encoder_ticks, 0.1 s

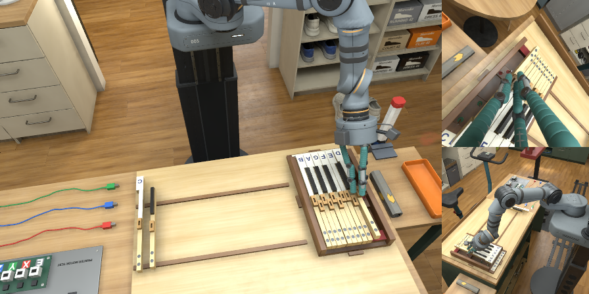R joints -24 -29 69 96 79 -34 78, 601 369 98, 59 2 -81, 81 -1 59, 15. Torso joints 958. Camera 1039 -20 893, -64 3 -77, 13 99 -7
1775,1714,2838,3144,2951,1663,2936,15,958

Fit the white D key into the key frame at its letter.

1777,1712,2844,3141,2948,1662,2940,12,958
